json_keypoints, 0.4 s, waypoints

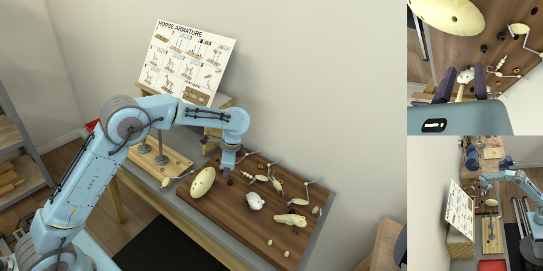R 601 -187 122, 0 1 -100, 87 49 0, 36. Base. Camera 65 -464 714, 64 46 -61, 62 -78 6
{"arm": {"points": [601.5, -187.5, 241.9, 577.1, -200.3, 121.8, 625.9, -172.8, 122.1]}, "base": [0.0, 0.0, 0.000]}

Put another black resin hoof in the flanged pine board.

{"arm": {"points": [648.4, -191.1, 180.0, 624.6, -204.1, 59.8, 673.5, -176.8, 60.2]}, "base": [0.0, 0.4, 0.000]}
